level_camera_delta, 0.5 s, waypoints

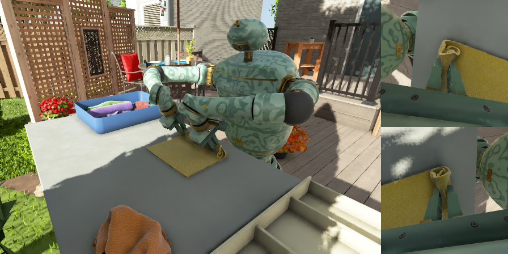R -27 390 870, 41 85 33, 60 -53 60, 11. L 94 389 729, 42 85 33, -64 53 -55, 11. Base. Camera 1232, 0 39 92, 100 -1 0

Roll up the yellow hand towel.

R487509489500500501511 L488508489500500499515 B500500500
